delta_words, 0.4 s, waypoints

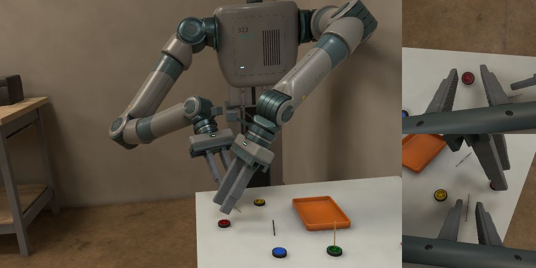R 44 413 931, 27 73 -62, -92 0 -40, 26. L 21 404 830, -54 83 -15, -26 1 97, 44. Camera 458, -2 27 96, 100 8 0

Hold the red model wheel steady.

R right 0 L left 2 down 8 near 3 ccw 1 tipleft 1
